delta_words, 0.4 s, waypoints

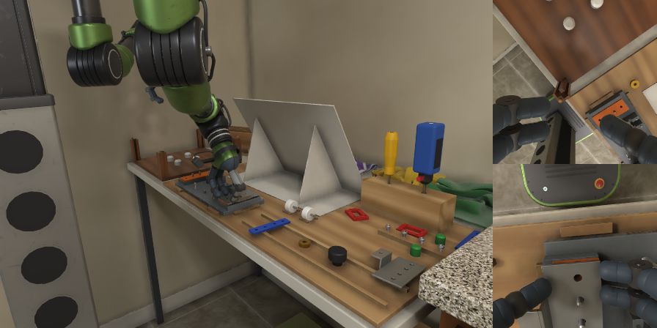R -64 326 807, 1 100 -1, -57 1 82, 38, tips 0 -28 130, 12 27 131, -12 27 131. L -275 102 1164, 0 100 0, 99 0 -12, 40, tips 0 29 129, 12 -28 131, -12 -28 131. Base. Camera 366, -1 28 96, 100 5 0

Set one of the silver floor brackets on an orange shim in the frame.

R down 1 tipaway 0 open 9t500495500i500505500m500505500 L right 0 close 1t500500500i500500500m500500500 B499500500
